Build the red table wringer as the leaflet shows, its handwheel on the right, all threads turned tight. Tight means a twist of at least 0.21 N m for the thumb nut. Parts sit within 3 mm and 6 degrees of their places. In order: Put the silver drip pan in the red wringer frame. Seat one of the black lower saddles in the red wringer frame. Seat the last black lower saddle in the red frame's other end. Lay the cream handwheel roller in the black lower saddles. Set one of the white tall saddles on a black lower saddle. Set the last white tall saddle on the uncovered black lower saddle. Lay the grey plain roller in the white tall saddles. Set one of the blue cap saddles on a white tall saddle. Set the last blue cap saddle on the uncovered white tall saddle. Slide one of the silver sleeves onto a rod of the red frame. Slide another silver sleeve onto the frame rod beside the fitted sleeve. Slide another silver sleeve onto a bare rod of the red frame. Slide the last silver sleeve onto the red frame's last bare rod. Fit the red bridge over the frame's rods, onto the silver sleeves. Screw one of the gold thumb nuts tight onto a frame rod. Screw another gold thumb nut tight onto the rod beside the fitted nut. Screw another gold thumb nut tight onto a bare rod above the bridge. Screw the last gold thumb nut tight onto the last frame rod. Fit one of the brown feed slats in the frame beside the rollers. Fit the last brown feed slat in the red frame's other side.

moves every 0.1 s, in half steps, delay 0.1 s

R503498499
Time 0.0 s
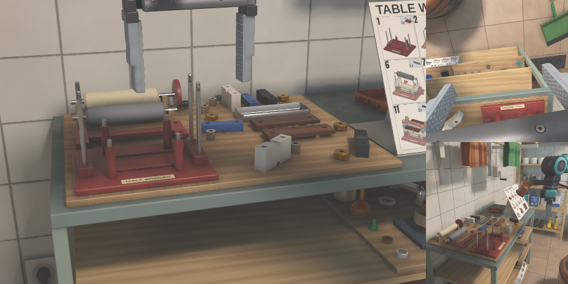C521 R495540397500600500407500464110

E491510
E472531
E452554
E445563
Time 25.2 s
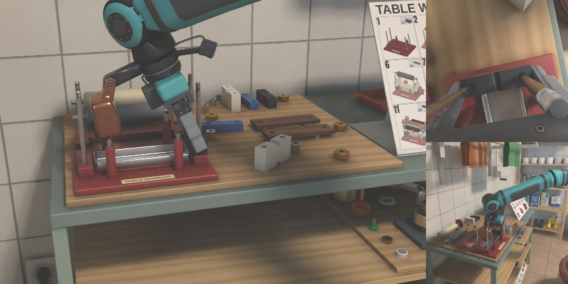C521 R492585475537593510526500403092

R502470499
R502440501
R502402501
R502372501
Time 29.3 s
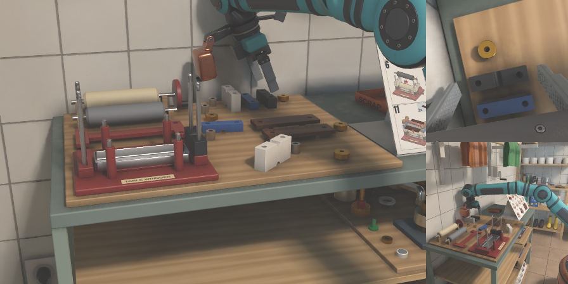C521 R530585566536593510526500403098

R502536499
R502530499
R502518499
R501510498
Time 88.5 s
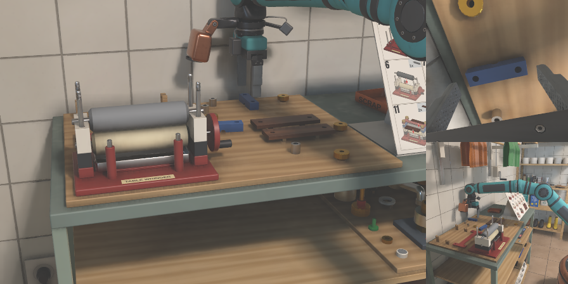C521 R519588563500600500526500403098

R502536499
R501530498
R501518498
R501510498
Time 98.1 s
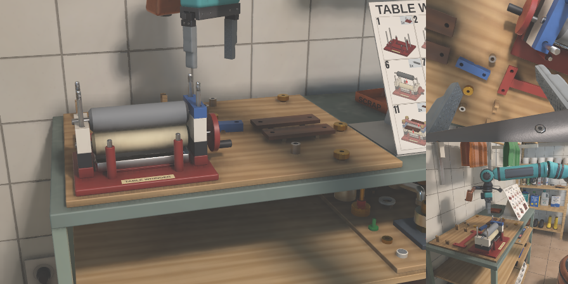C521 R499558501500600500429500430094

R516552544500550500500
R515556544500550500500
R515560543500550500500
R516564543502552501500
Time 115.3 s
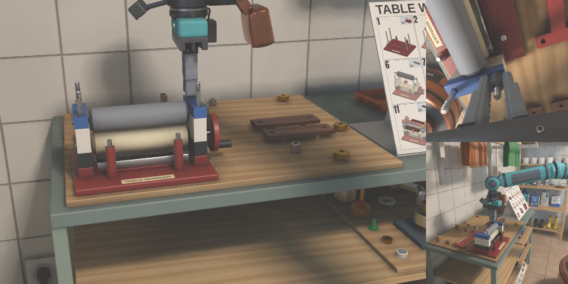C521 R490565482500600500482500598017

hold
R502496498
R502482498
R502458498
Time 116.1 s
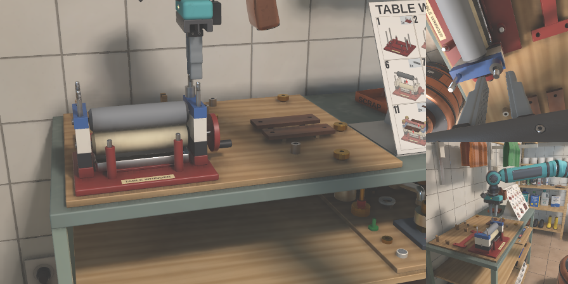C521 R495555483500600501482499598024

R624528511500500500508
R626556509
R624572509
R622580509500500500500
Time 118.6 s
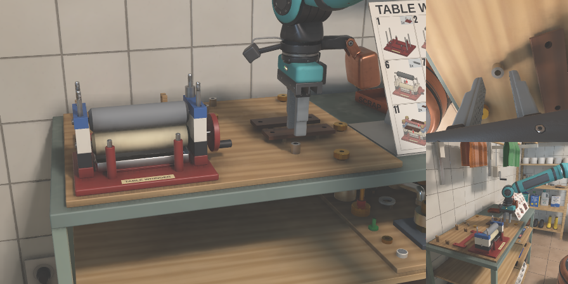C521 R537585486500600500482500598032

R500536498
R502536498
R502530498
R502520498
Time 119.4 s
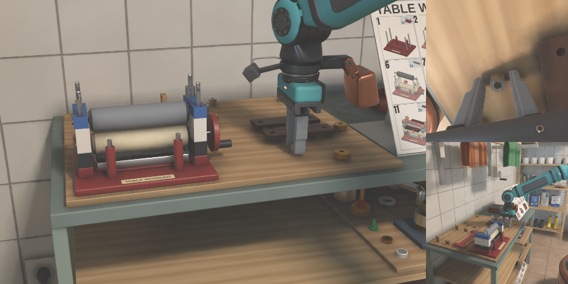C521 R537594486500600500482500598032

hold
hold
R500498498
R500494498
R497474495500500500495
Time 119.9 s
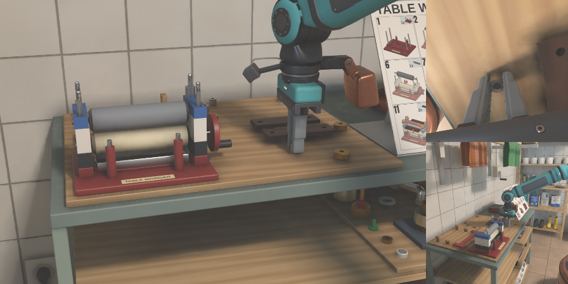C521 R537594486500600500482500598017

R491448494
R470420484
R448402476
R427394466
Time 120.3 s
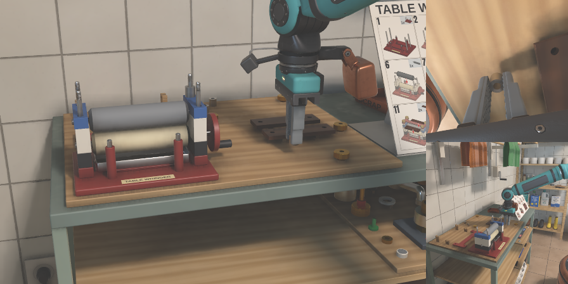C521 R534586485500600500482500598017

R416392462
R408396459
R404402456
R401406455
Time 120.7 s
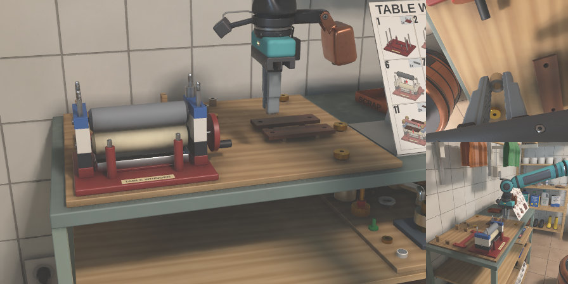C521 R521569479500600501482500598017

R397412452
R393418452
R395430452
R414462460
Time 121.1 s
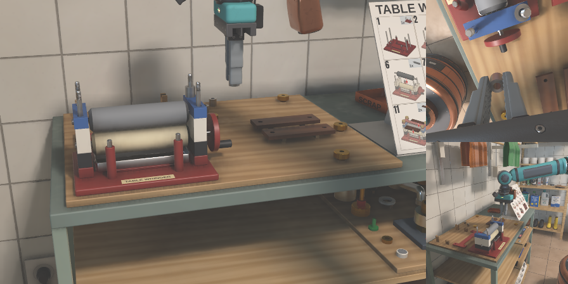C521 R504555472500600501482500598017

R438494470
R466508484
hold
hold
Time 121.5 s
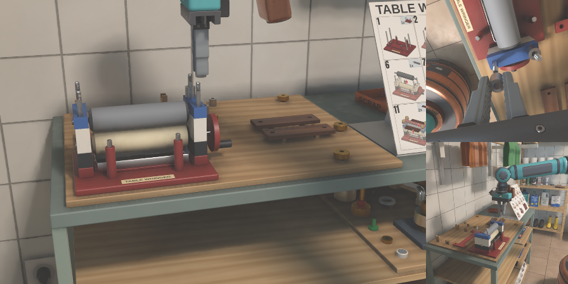C521 R494554468500600500482500598017

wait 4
R504496501
hold
hold
hold
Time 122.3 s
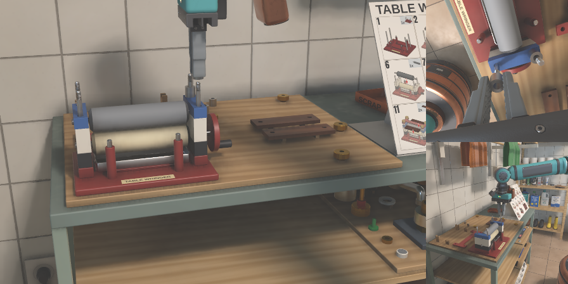C521 R494554468500600500482500598017

hold
R502500498
R502504498
R500508498
R500510498
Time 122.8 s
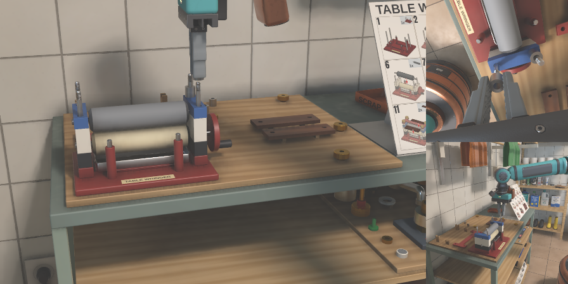C521 R494555468500600500482500598017

R502510498
R502510498
R502508498
hold
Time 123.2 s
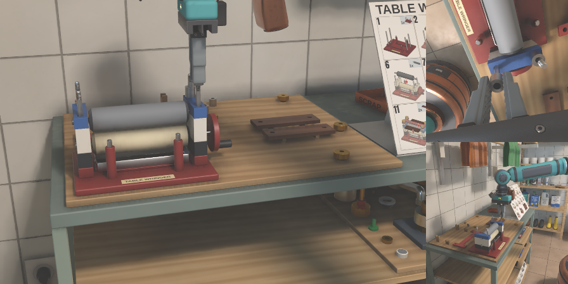C521 R493557468500600500482500598017

hold
hold
hold
R502510498
R502522498
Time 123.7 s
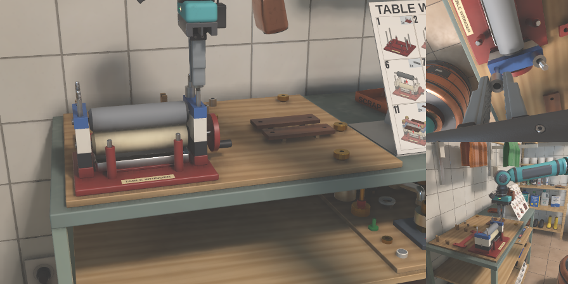C521 R493557468500600500482500598017

R502536498
R502540500
R504532499
R504522499
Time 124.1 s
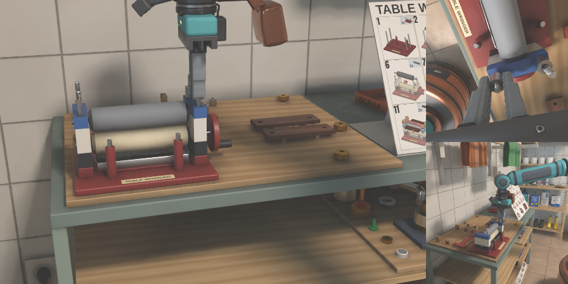C521 R493564468500600500482500598017

hold
hold
hold
hold
R502498500500500500510
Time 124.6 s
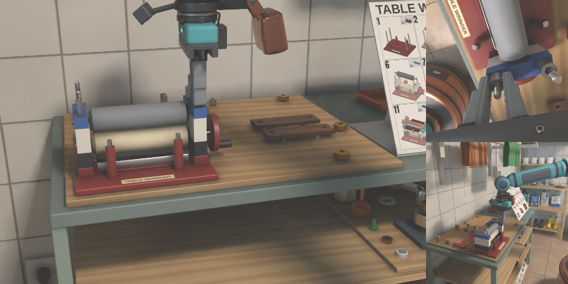C521 R493565468500600500482500598017

R502498500500500500508
hold
hold
R502482498
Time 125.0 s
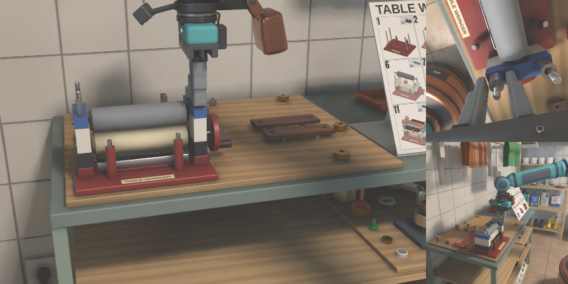C521 R493565468500600500482500598025

R502458498
R503428507
R502404523
R502410555
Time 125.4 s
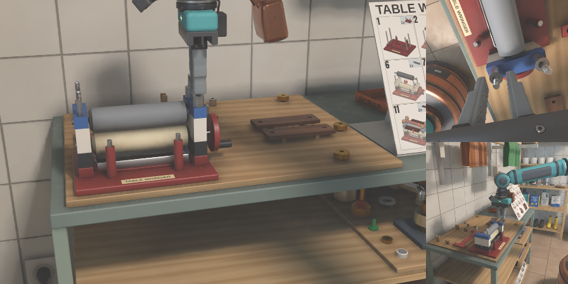C521 R494556469500600500482500598025

R503436592
R504478621500500500508
R505514635
R504544633
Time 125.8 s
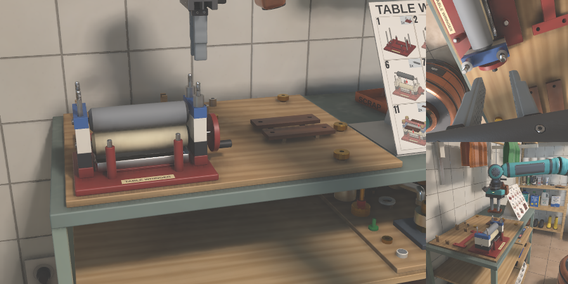C521 R494550485500600500482500598033

R505566627
R504576623
R504580621
R505576625
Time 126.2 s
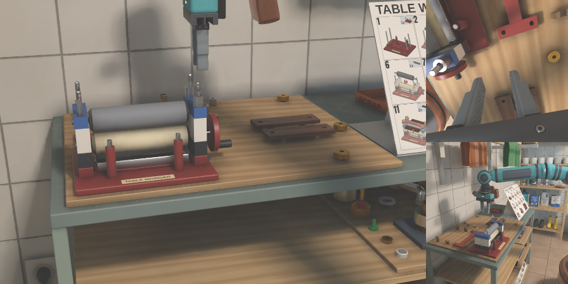C521 R494561506500600500482500598033

R504568629
R506560633
R505552637
R505546637
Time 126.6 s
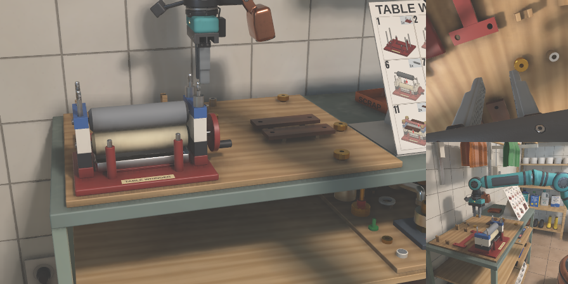C521 R494572527500600500482500598033

R505546637
R503550613
R504556574
R502548533
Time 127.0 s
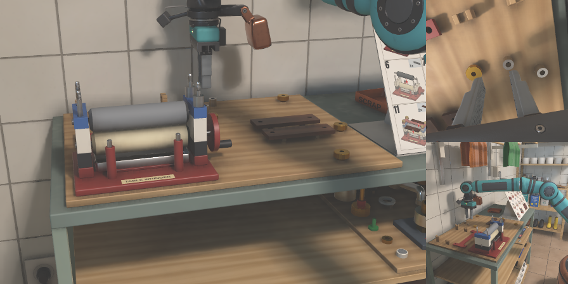C521 R494581546500600500482500598033

R502528511
hold
hold
R502500498
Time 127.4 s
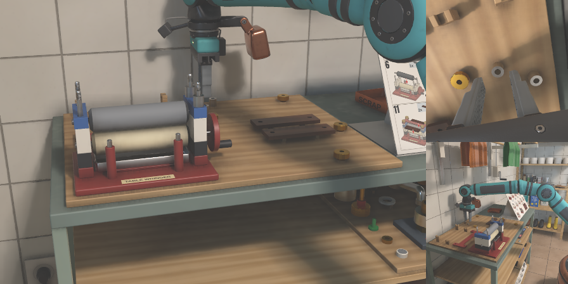C521 R494585548500600500482500598033

hold
hold
R502506498
R502518500
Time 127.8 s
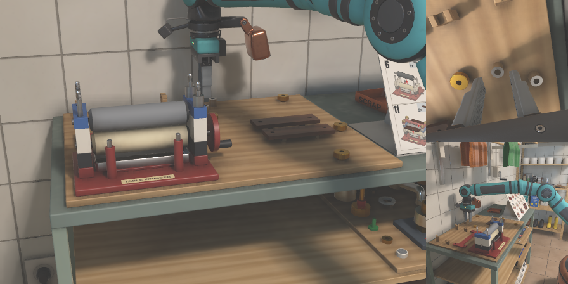C521 R494585548500600500482500598033

R502530500
R502538500
R502536500
R502530498
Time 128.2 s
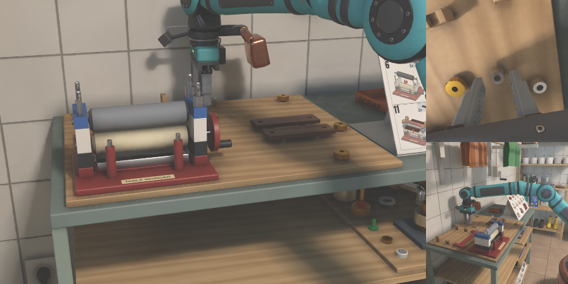C521 R494591548500600500482500598033

R502520498
hold
hold
R502498498
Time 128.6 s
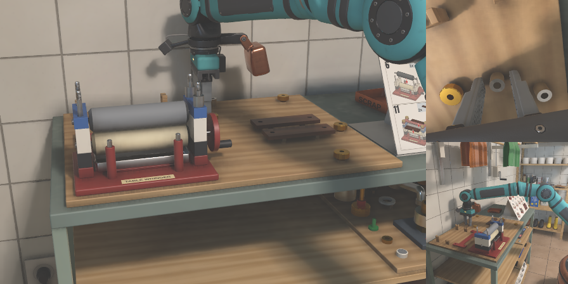C521 R494594548500600500482500598033

R502498498500500502481
hold
hold
hold
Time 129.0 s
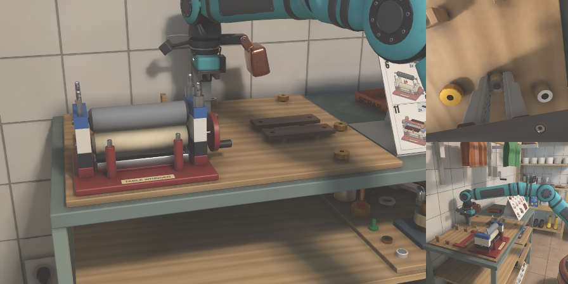C521 R494594548499600500482500598017

R499484494
R494464487500500500495
R482442466
R463428438
R447424413
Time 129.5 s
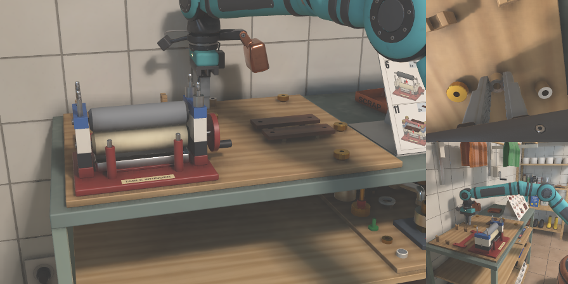C521 R492589545499600500482500598017

R436426397
R433428392
R431434390
R431436388
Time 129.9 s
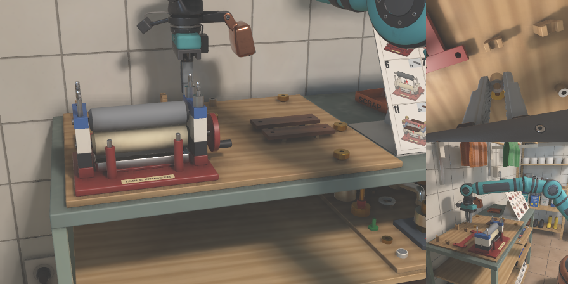C521 R482577529500600500482499598017

R432436386
R430438383
R430440385
R428440385
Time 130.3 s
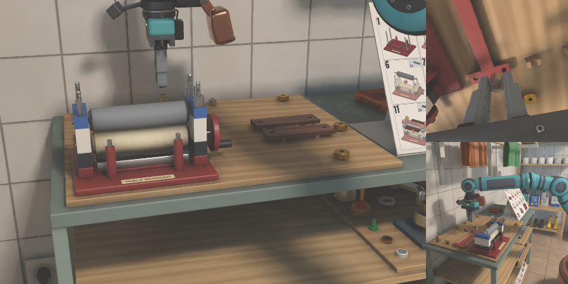C521 R471568511500600500482499598017

R428442383
R428444383
R428446383
R428452383
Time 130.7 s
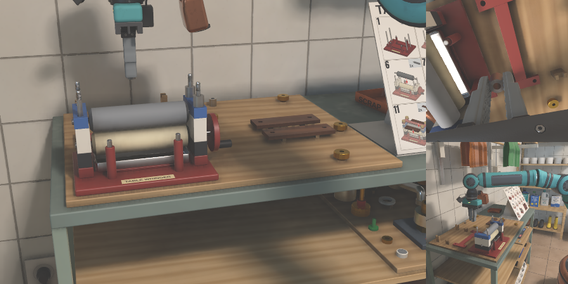C521 R459559493500600501482499598017

R428456381
R436468393
R451486416
R467500445
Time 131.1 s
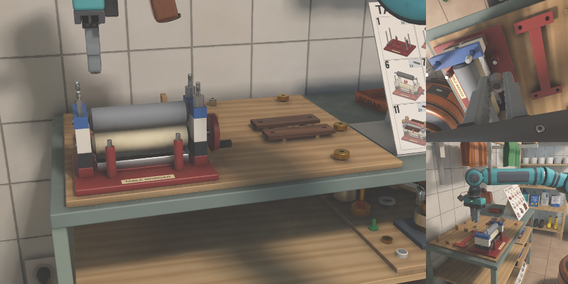C521 R447553475500600501482499598017

hold
hold
R501498494
hold
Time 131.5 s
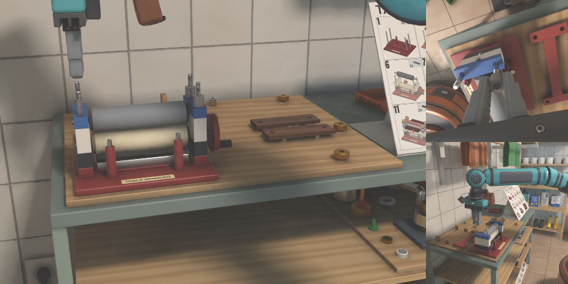C521 R444554470499600500482500598017

hold
hold
R502500500
R500506500
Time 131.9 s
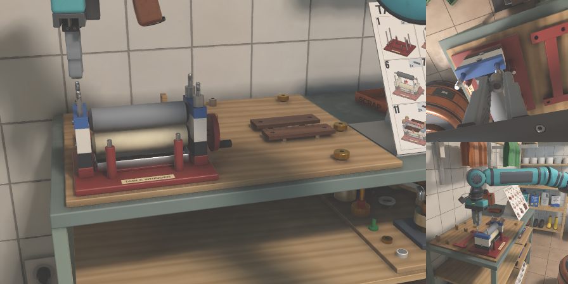C521 R444554469499600500482500598017

R500510498
R500510498
R502510498
R502508498
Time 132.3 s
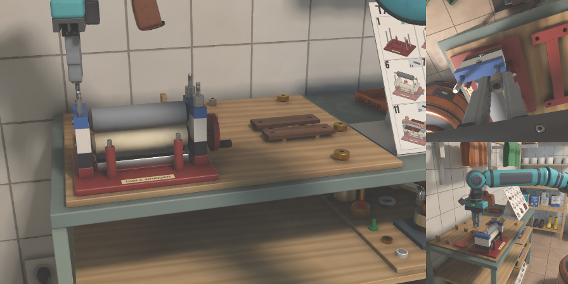C521 R444556469499600500482500598017

R502508498
hold
hold
hold
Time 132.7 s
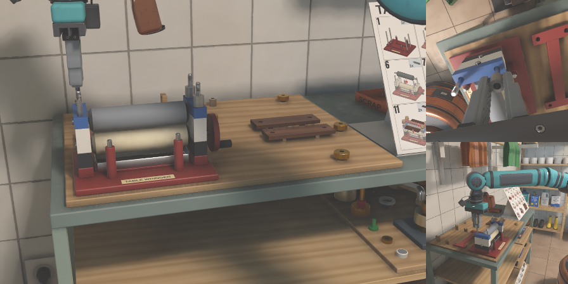C521 R444557469499600500482500598017

hold
R502508498
R502522498
R502534498
R502540498
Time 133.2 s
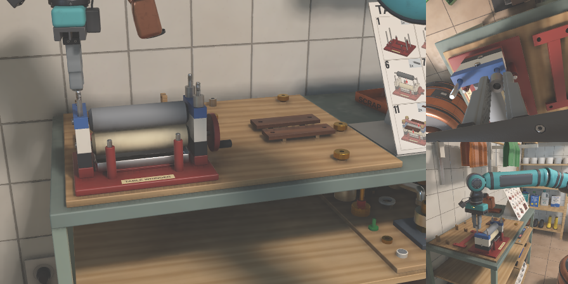C521 R444559469499600500482500598017

R502540498
R502536498
R502514498
hold
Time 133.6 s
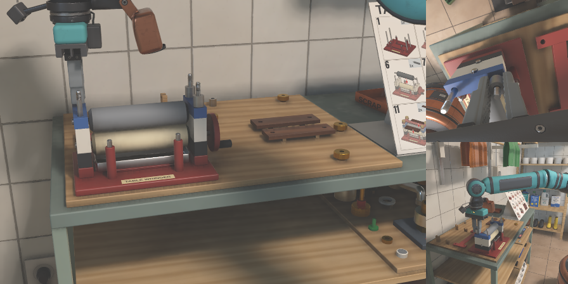C521 R444565470500600500482500598017

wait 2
R502500498
R502502498
R502504498
R502504498
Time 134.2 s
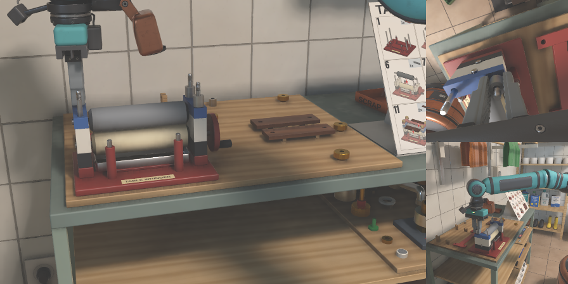C521 R444566470499600500482500598017

hold
hold
hold
hold
R502496498500500500510
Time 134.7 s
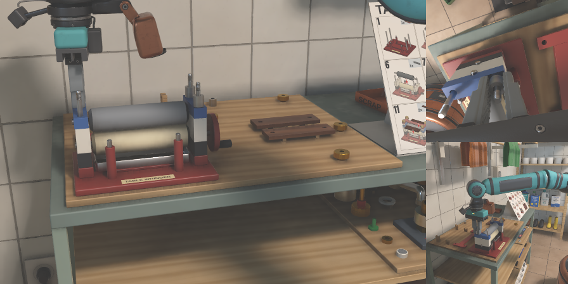C521 R444567470499600500482500598017

R502496498500500500507
hold
hold
R502482498
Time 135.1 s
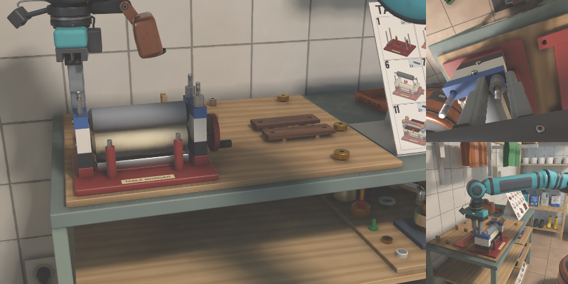C521 R444567469500600500482500598024

R502458498
R502422498
R502388500
R514386521
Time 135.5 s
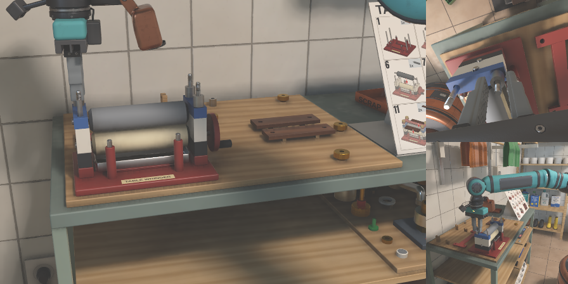C521 R444560469500600500482500598024

R538418558
R558464590500496500508
R569502611500492500500
R563522599500482500500
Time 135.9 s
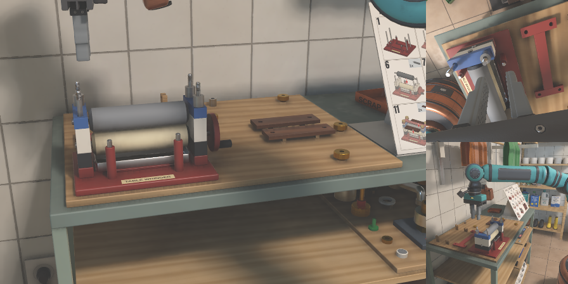C521 R449548479500600500481500598032

R548524575500468500500
R534522551500458500500
R525518538501450502500
R524516534501450503500
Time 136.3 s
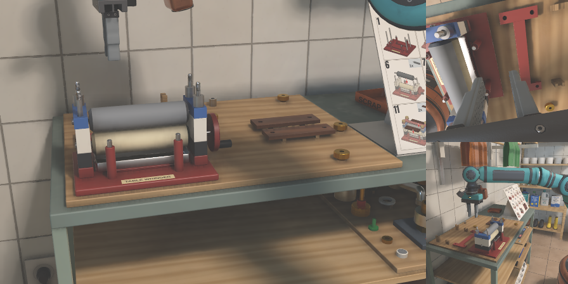C521 R456552491500600499464500593032

R523516532499448502500
R522516532499448502500
R521518531499448502500
R524516532500448503500
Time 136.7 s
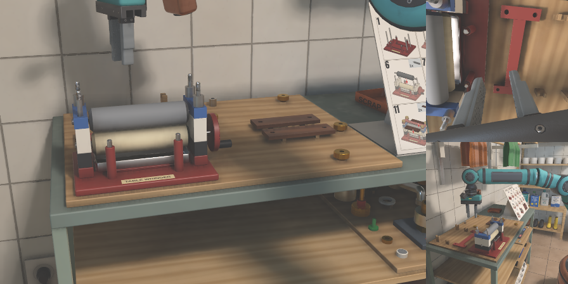C521 R459555496499600498438500579032

R524516531500448503500
R523514531499448501500
R522514531499450501500
R521514531498450501500
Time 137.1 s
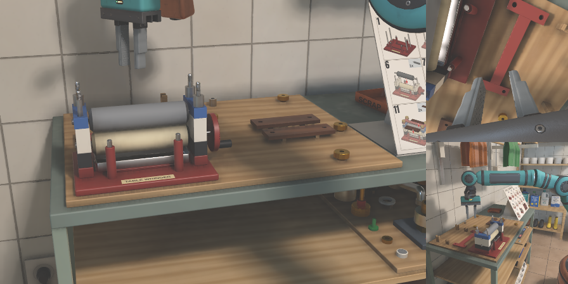C521 R463558501498600497418500558032

R521514532498450501500
R522514531500448500500
R522512532500448500500
R523510532498448501500
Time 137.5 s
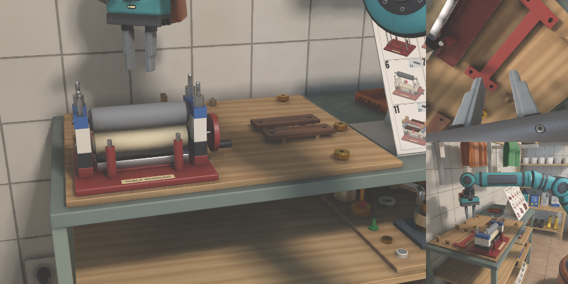C521 R466561507499600496405500532032

R524508531498448501500
R523510532498448500500
R523508531498448500500
R522506531498448502500
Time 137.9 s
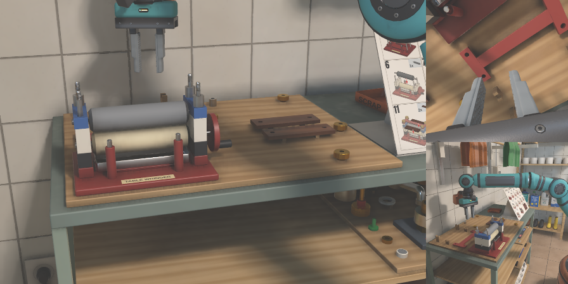C521 R469563512500600495400500503032

R522506532498450502500
R523504532500450500500
R523504532500448500500
R524504530498448500500
